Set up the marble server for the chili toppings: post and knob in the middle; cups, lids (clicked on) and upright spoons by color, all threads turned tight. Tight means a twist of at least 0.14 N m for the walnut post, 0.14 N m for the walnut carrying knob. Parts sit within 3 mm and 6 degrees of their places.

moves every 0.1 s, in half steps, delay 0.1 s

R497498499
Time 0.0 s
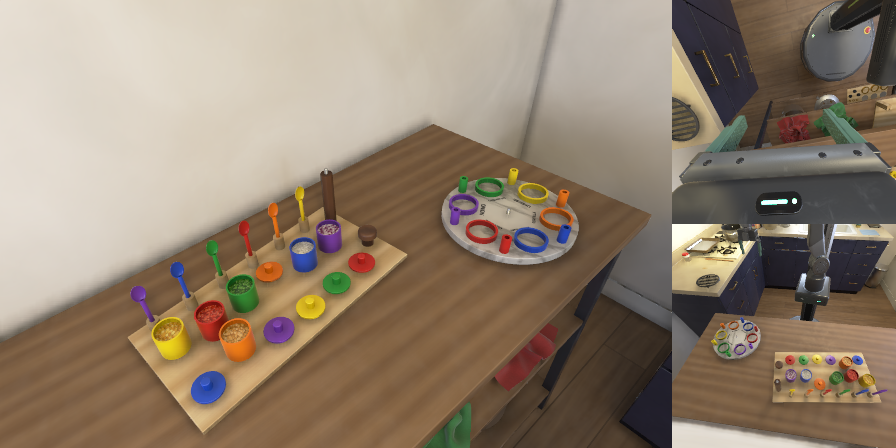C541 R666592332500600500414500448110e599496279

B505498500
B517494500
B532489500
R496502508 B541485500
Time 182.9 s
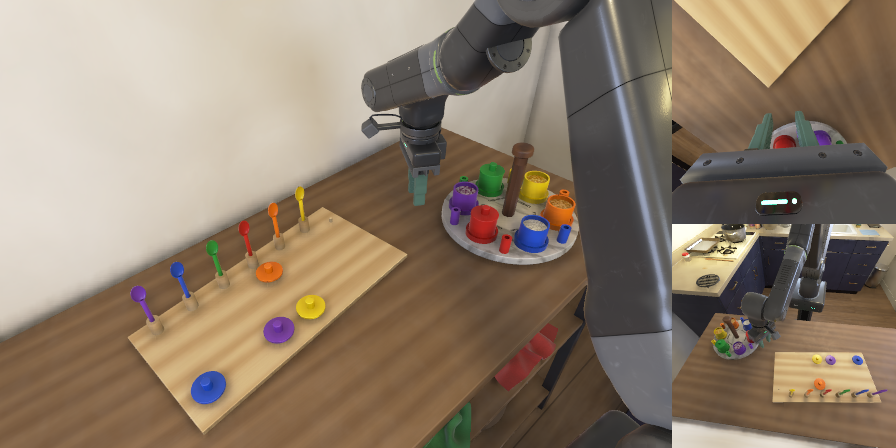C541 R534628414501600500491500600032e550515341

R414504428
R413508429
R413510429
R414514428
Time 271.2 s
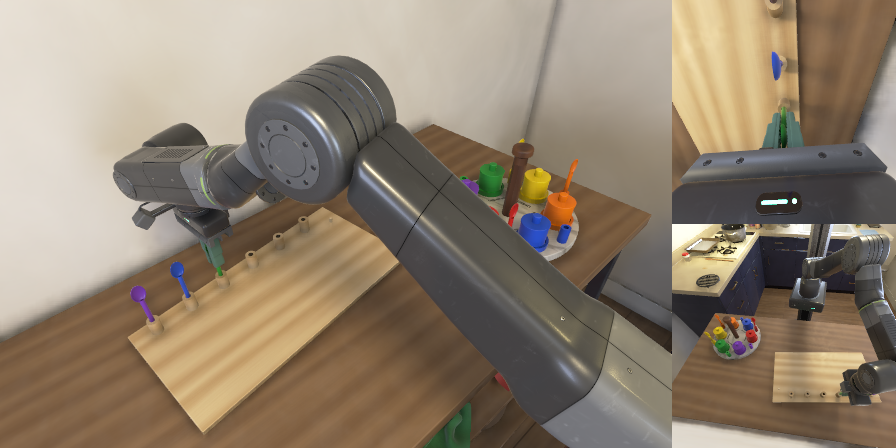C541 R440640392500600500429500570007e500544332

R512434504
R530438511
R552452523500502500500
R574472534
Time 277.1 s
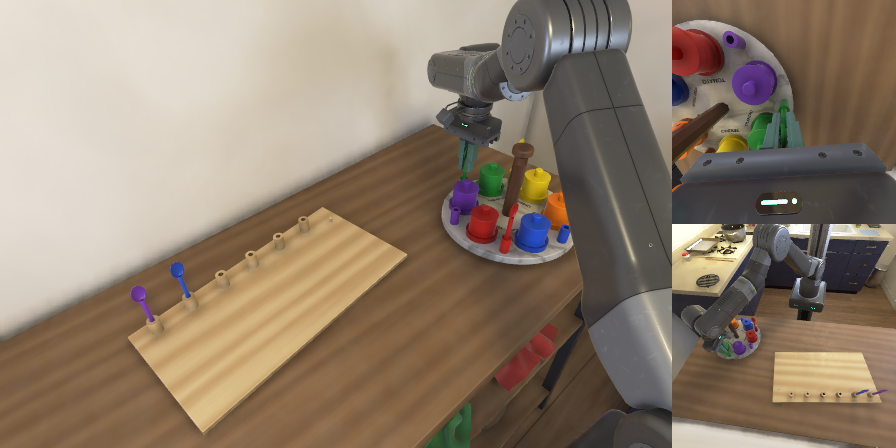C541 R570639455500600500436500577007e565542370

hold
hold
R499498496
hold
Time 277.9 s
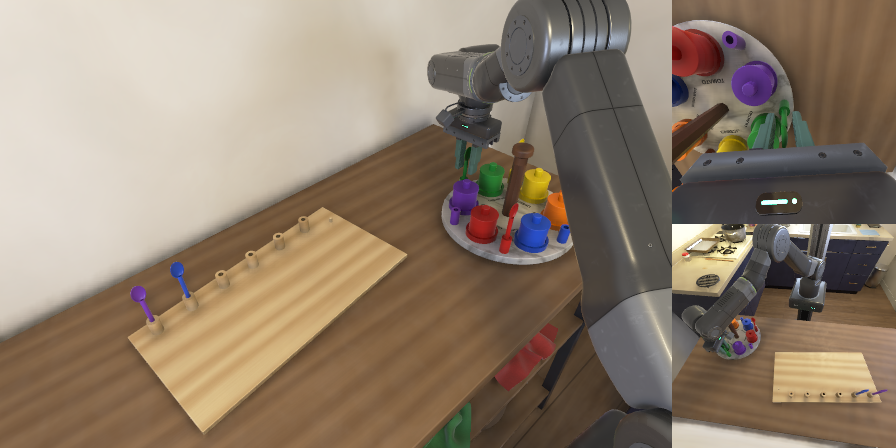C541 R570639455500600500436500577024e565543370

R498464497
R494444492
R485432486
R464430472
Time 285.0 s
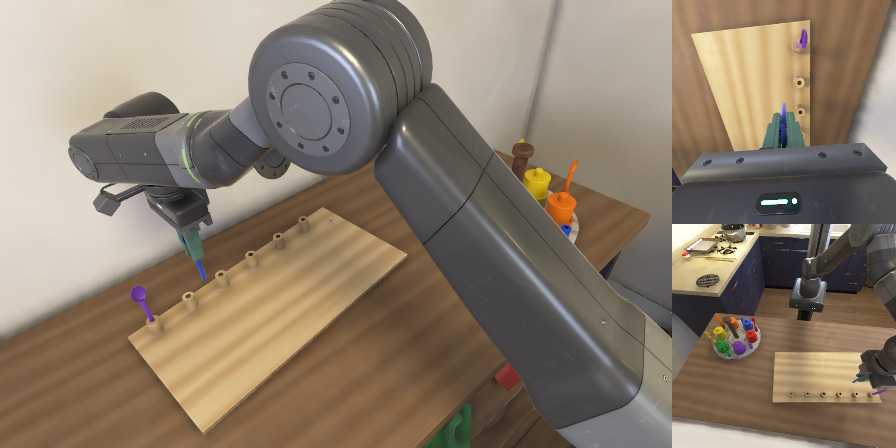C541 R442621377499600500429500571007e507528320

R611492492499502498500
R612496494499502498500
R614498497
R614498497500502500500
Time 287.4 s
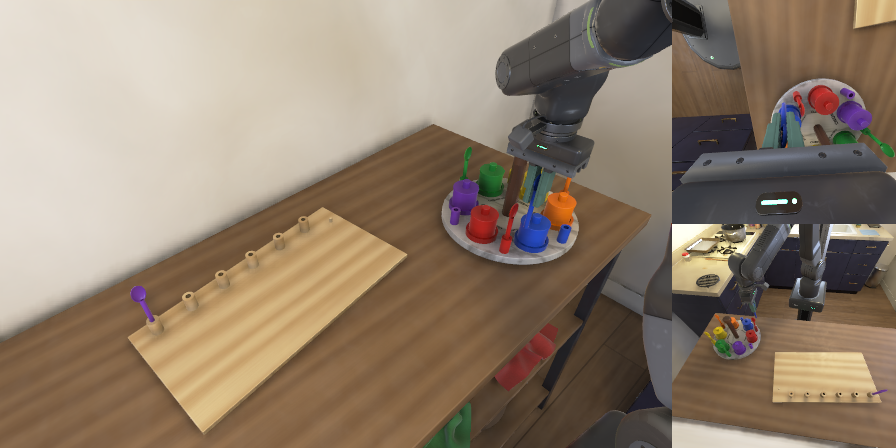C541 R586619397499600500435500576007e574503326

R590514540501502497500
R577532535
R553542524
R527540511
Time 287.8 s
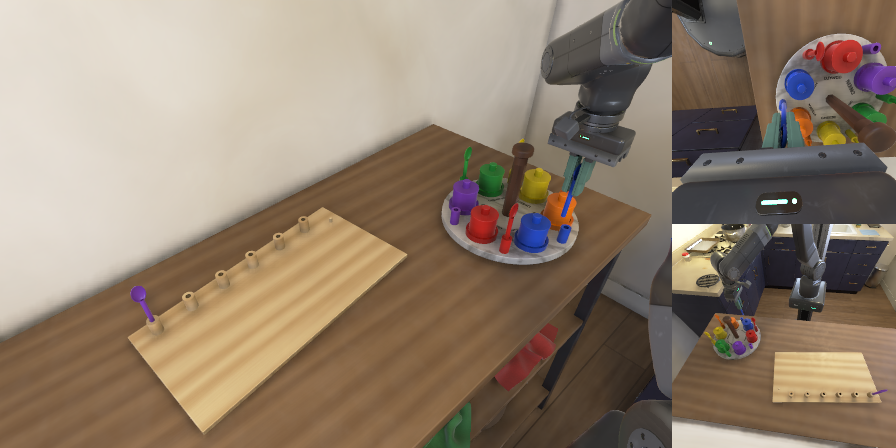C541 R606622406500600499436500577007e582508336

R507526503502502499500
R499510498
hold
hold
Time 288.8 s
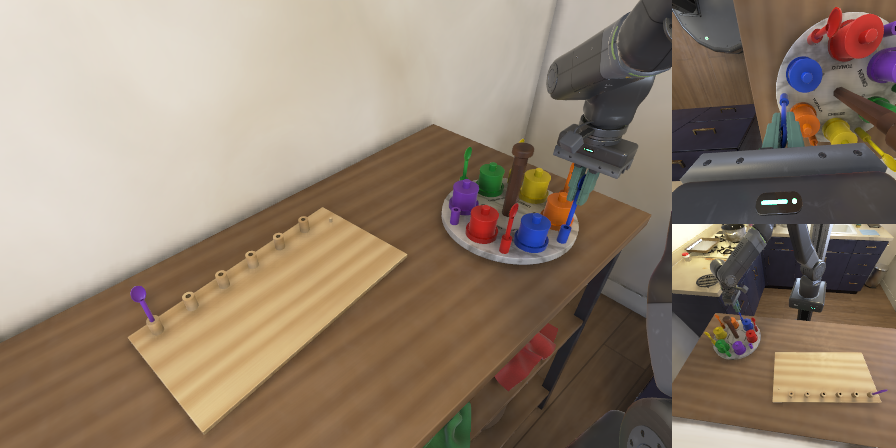C541 R609629408500600500437500577007e584511340

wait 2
R499500498
R499504498
R499508498
R501508497
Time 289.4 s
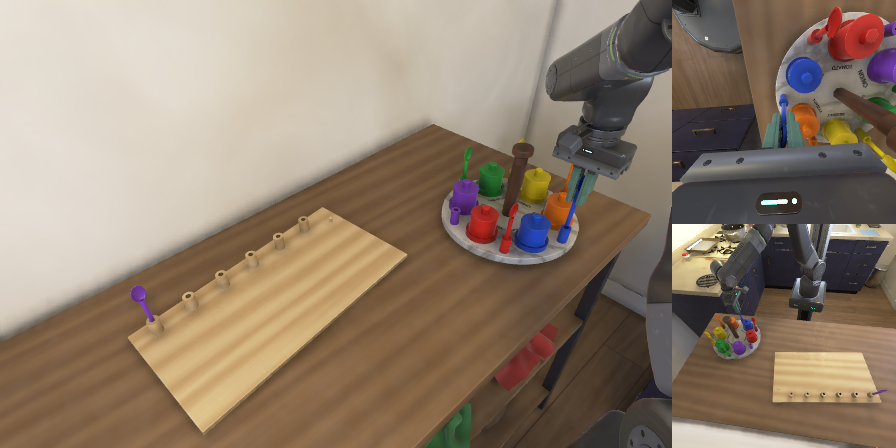C541 R609630408500600500437500577007e584511341

R501508497
R499510498
R498510497
R498510497
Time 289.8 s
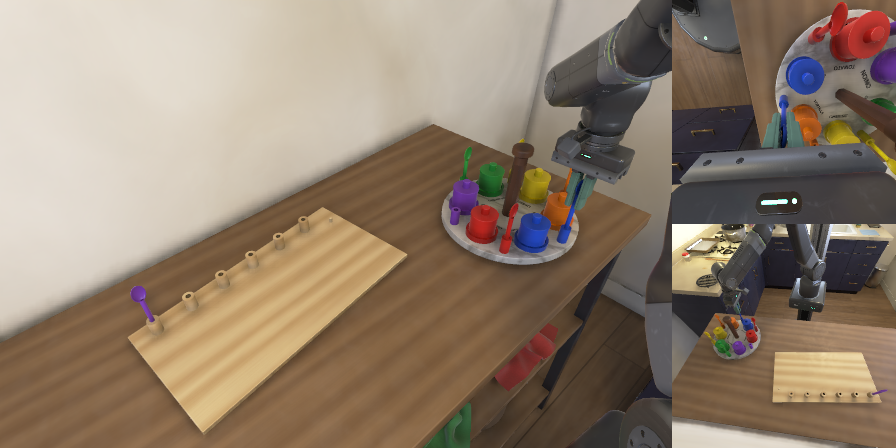C541 R609632408500600500437500577007e584512342

R501510497
R501510497
R499508498
R499508498
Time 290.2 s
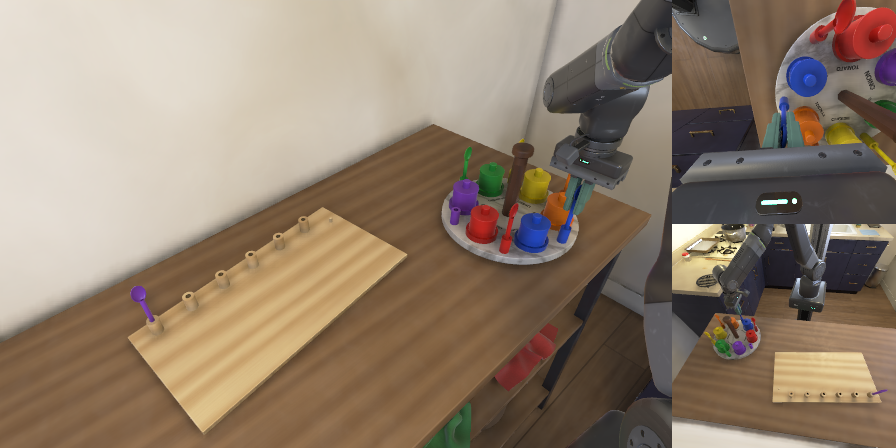C541 R609635408500600500437500577007e584513343

R499510498
R501510497
R501508497
R501510497
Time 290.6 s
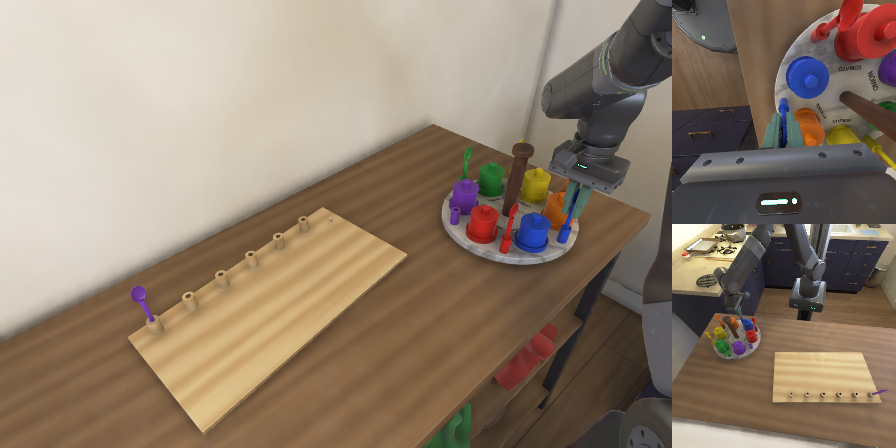C541 R609637408500600500437500577007e585514345

R498510497
R498508497
R499504498500500500517
hold
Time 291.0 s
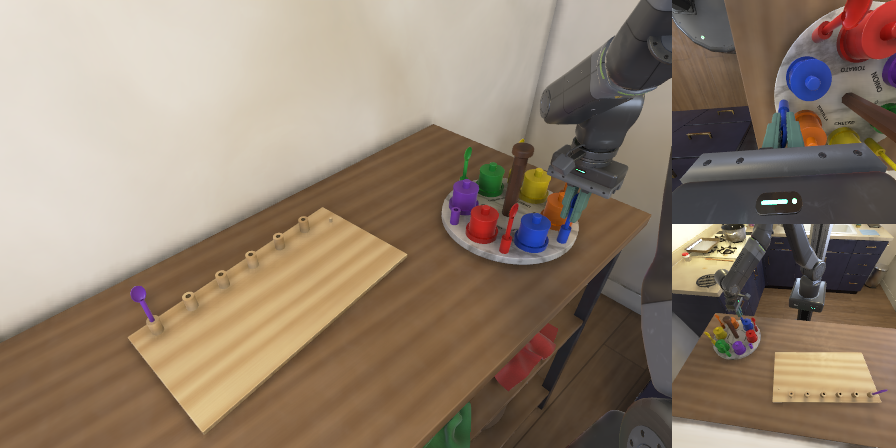C541 R609639408500600500437500577007e585515346

hold
hold
hold
hold
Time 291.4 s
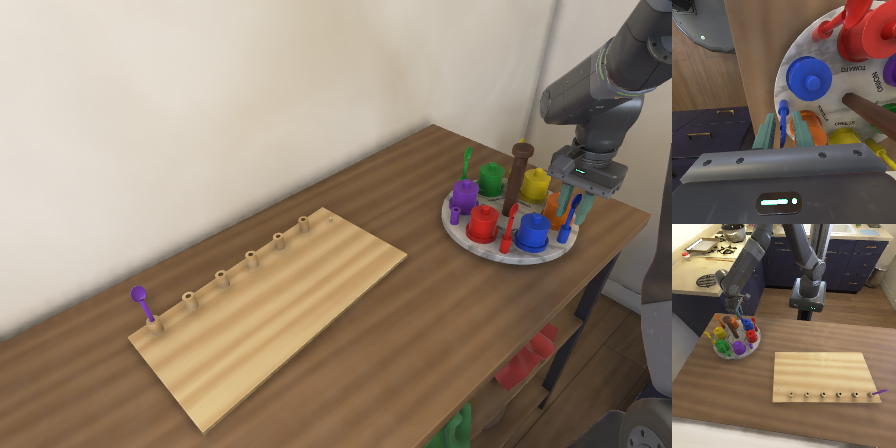C541 R609639408500600500437500577024e585516346

hold
hold
R501480497
R501460497
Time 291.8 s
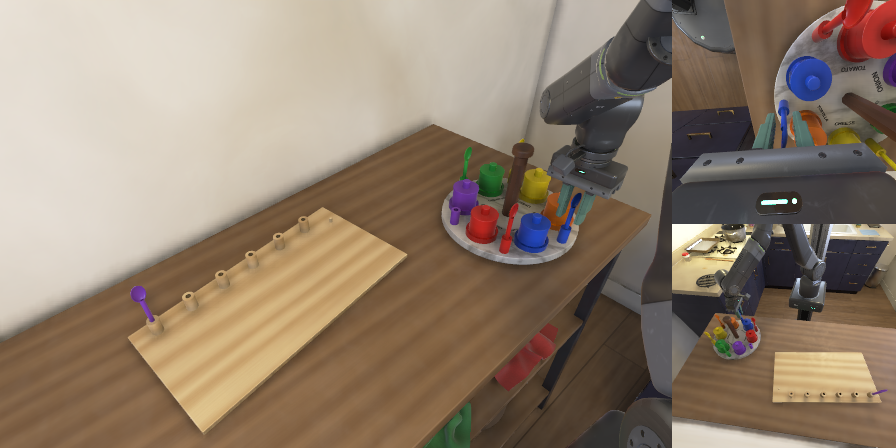C541 R609639408500600500437501577024e585516346

R498434497
R495416496
R478414493500498500500
R458426488
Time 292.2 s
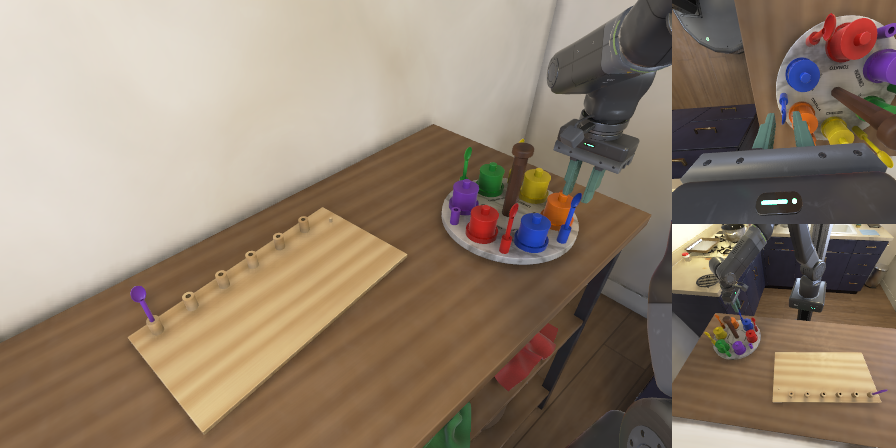C541 R608624408500600500437500577024e584510339

R430448483
R408468478500498500500
R394484476
R391494475
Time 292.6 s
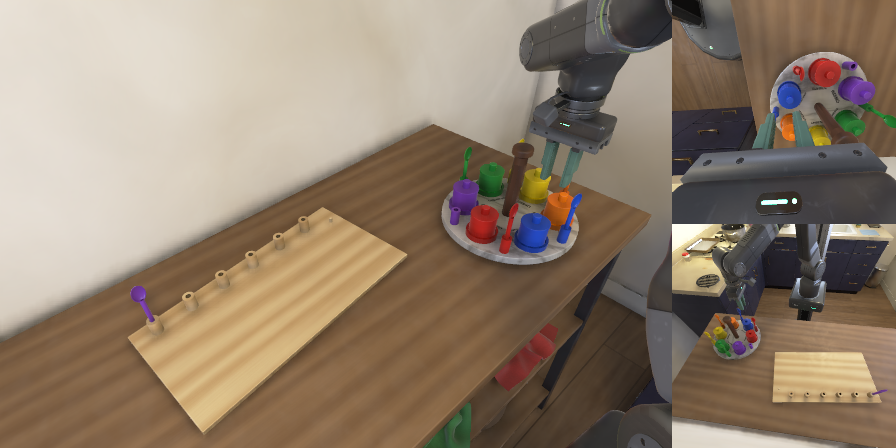C541 R591614404501600500436500576024e577504329

R390500474501498502500
R391500473
R393498474498498501500
R391500475498498501500
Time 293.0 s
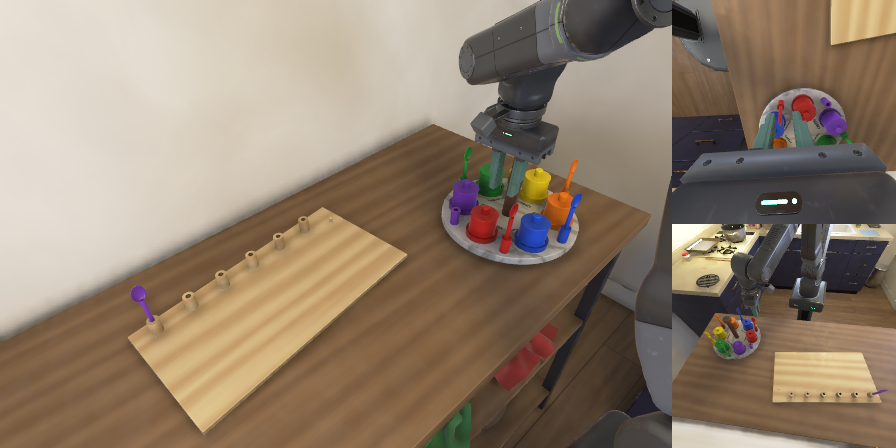C541 R567614399500600500435500576024e568502323

R389500476
R390498474501498502500
R393498474
R393498474
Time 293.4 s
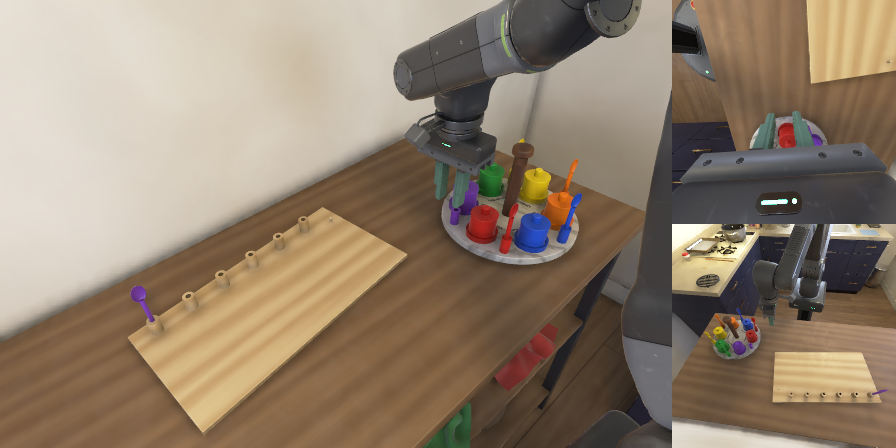C541 R543614394500600500434500575024e560502320

R391498475500498500500
R391500475
R393500474
R393498474499498503500
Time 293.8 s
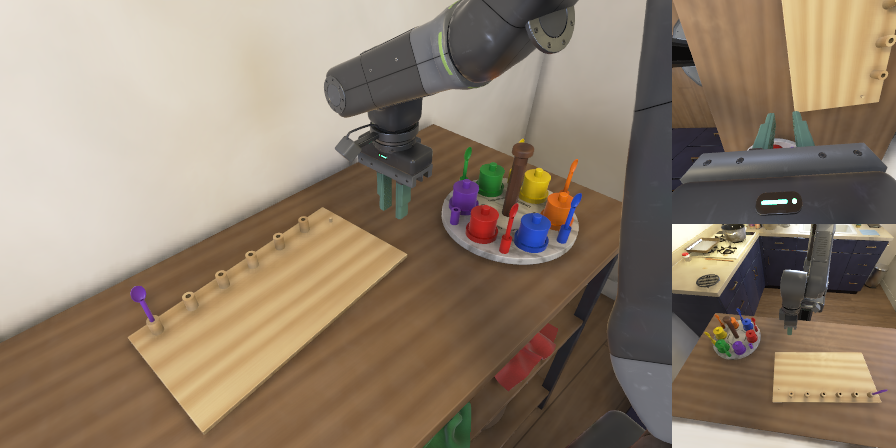C541 R519614389501600500433501574024e550503318

R393498474
R393500474
R393500474500498500500
R391498475
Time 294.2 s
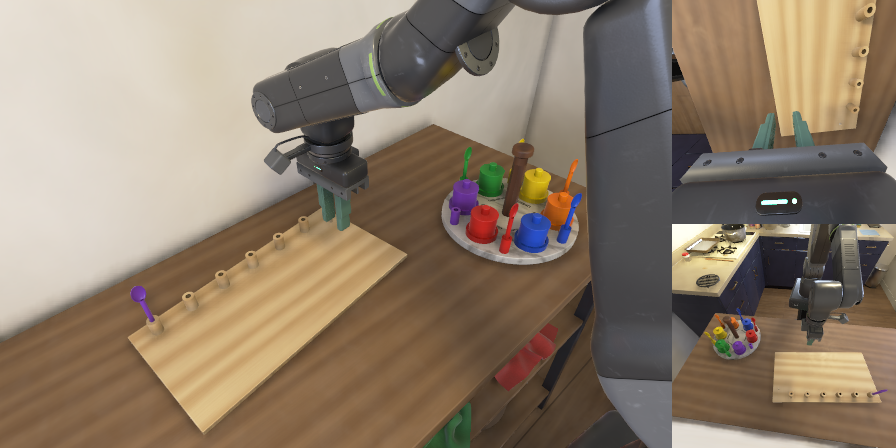C541 R495614383501600500432500574024e540506317

R394498476
R394498476499498503500
R394500476
R394500476501498502500
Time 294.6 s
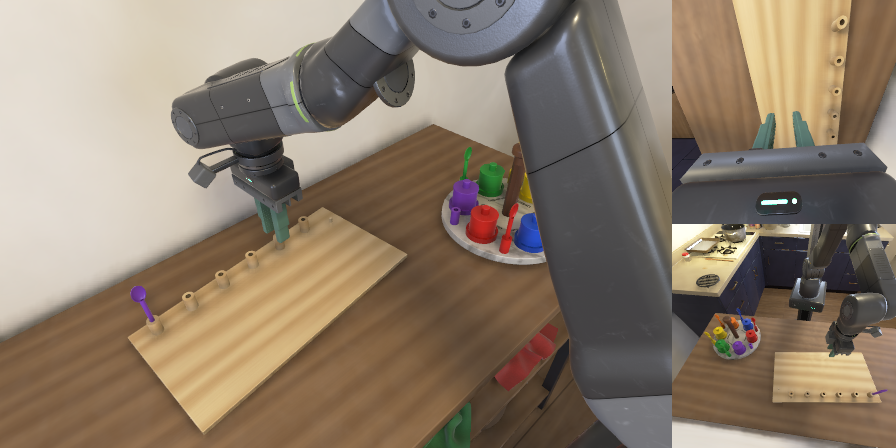C541 R471614378500600500431500573024e527512317

R393498474501498502500
R393498474500498500500
R394498476498498501500
R395500477
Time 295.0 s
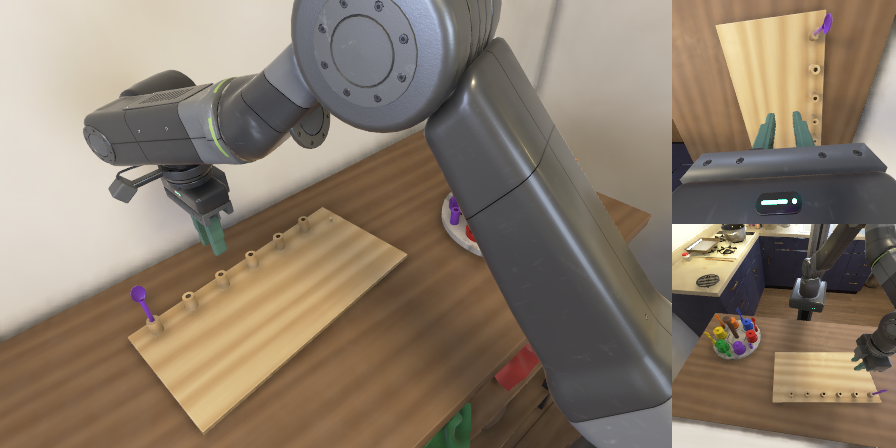C541 R447614373501600500430501572024e514520316

R395500477501498502500
R397506476
R408522478501498502500
R425538483
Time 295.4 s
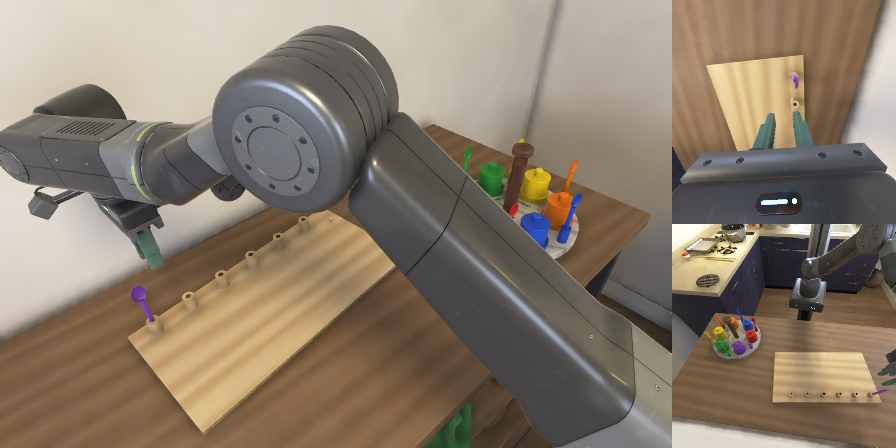C541 R423615368501600500429500571024e499534316

R454542490
R481534494
R498518497
hold
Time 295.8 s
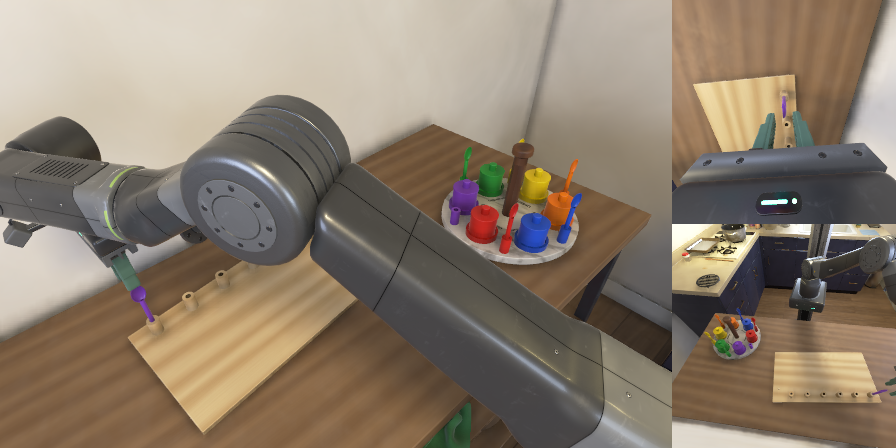C541 R414624366500600500429500570024e490546316

R503498501
hold
R503500501
R504510502
R504522502
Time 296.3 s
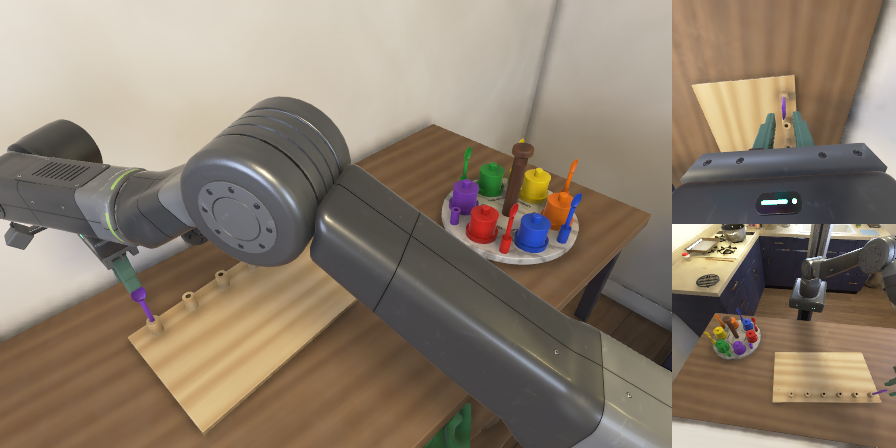C541 R414625366500600501429500570024e490546316

R504536502
R503548501
R503552501
R503548498
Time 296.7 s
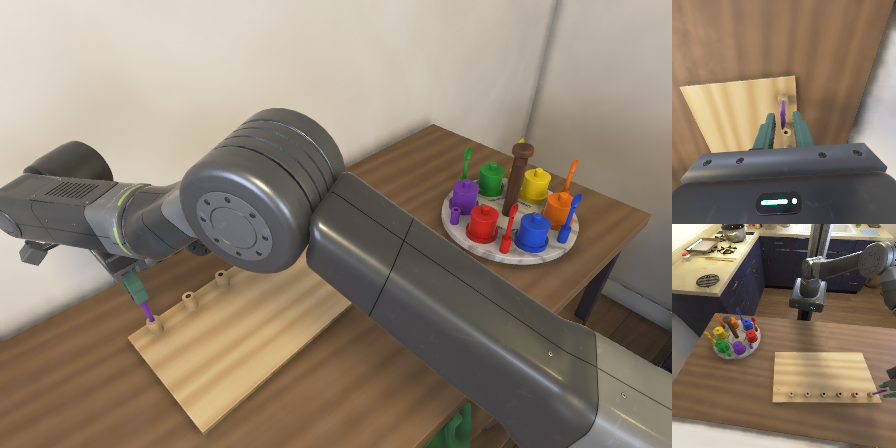C541 R414634367500600500429500570024e489549317

R503536498
R503526498
R503512501
hold
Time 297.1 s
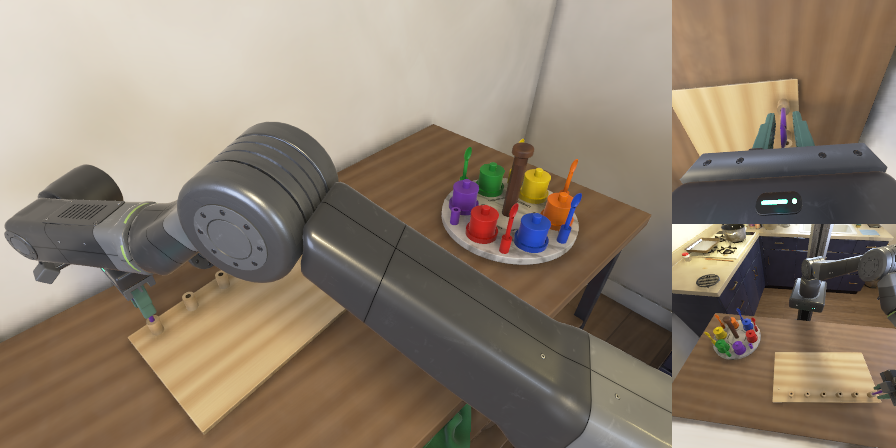C541 R414642366500600500429500570024e488552317

hold
R503498498500498500476
hold
hold
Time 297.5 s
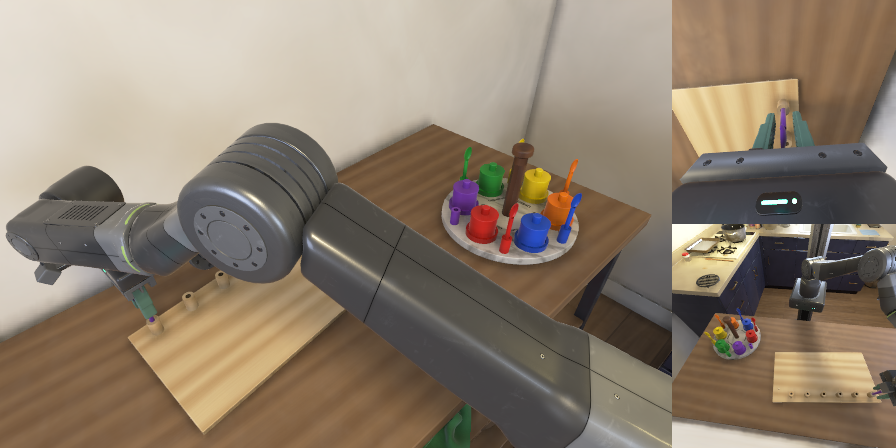C541 R414642366500600500428500570024e487552318

hold
hold
hold
R503494501
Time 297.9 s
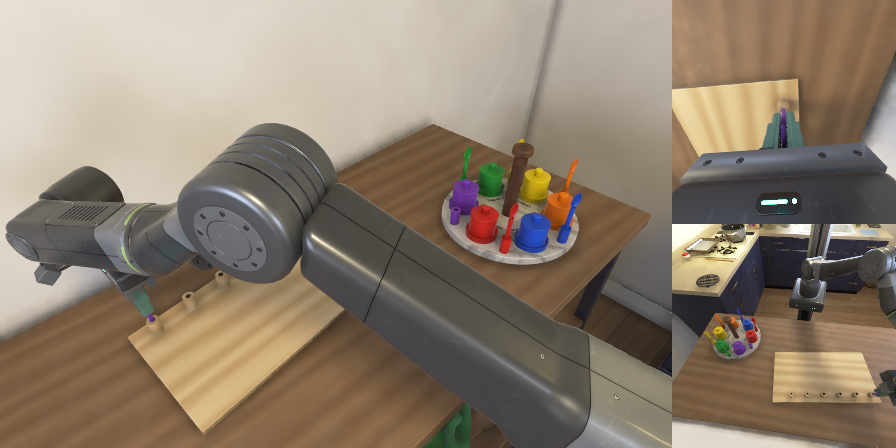C541 R414642366500600500428500570007e487553317

R503482501
R502464499
R502446499
R506436501500502500500
